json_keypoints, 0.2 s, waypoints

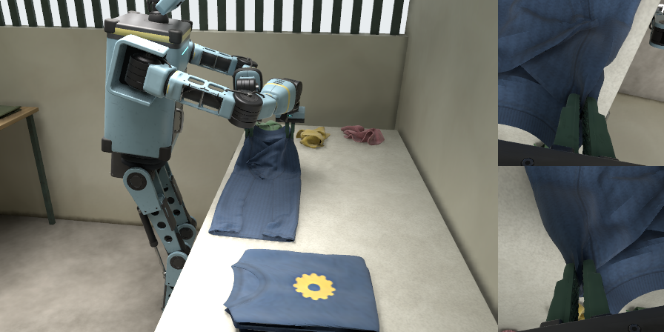R 505 20 949, 5 27 -96, -99 15 -1, 7. L 343 42 947, 6 27 -96, -99 17 -2, 6. Base. Camera 324 -1591 1540, 1 91 -41, 100 -1 0
{"right": {"points": [498.7, -12.2, 1064.2, 518.5, 17.7, 948.9, 491.8, 21.7, 948.5]}, "left": {"points": [335.7, 9.7, 1062.5, 330.4, 44.1, 946.9, 355.8, 39.8, 947.4]}, "base": [0.0, 0.0, 0.000]}

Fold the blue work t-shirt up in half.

{"right": {"points": [489.4, -76.0, 1062.2, 512.6, -19.2, 958.2, 485.2, -15.2, 958.0]}, "left": {"points": [325.8, -53.6, 1060.2, 325.8, 8.0, 956.5, 349.8, 4.0, 957.0]}, "base": [-0.1, -0.2, 0.000]}
